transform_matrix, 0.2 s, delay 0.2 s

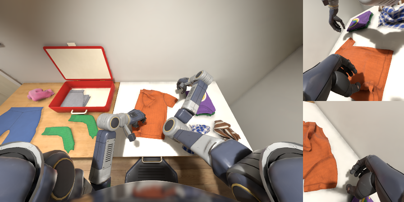R 605 -215 866, 1 0 -100, 94 35 0, 28, tips 15 25 124, 21 68 125, 4 68 125, -13 69 122, -28 71 109. L 349 69 856, 4 -4 -100, -70 71 -6, 24, tips 15 -27 125, 21 -67 126, 4 -67 125, -13 -68 122, -28 -70 110. Base. Head 0 54. Camera 106 0 1430, 58 0 -81, 0 -100 0
right matrix: -0.354 0.935 0.006 0.605 0.935 0.354 -0.004 -0.215 -0.006 0.004 -1.000 0.866; gripper: 0.028; thumb: 0.015 0.025 0.124; index: 0.021 0.068 0.125; middle: 0.004 0.068 0.125; ring: -0.013 0.069 0.122; little: -0.028 0.071 0.109
left matrix: -0.713 -0.700 0.043 0.349 -0.702 0.711 -0.041 0.069 -0.002 -0.060 -0.998 0.856; gripper: 0.024; thumb: 0.015 -0.027 0.125; index: 0.021 -0.067 0.126; middle: 0.004 -0.067 0.125; ring: -0.013 -0.068 0.122; little: -0.028 -0.070 0.110
base: 0.000 0.000 0.000
head: 0.001 0.950

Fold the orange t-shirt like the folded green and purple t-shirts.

right matrix: -0.577 0.817 -0.005 0.597 0.817 0.577 0.001 -0.207 0.003 -0.003 -1.000 0.860; index: 0.021 0.069 0.125; middle: 0.004 0.069 0.125
left matrix: -0.859 -0.511 0.025 0.335 -0.511 0.859 -0.037 0.033 -0.002 -0.045 -0.999 0.851; gripper: 0.025
head: 0.003 0.950
